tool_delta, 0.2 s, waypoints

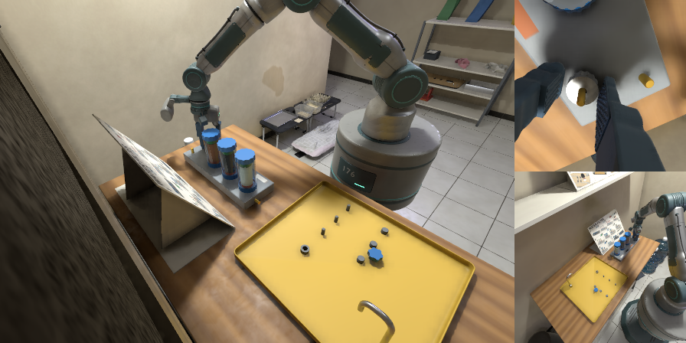R -217 510 789, -7 100 -3, -100 -7 3, 38. Base. Camera 569, -3 64 77, 100 4 0

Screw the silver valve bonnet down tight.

R508498501502505445500 B500500500
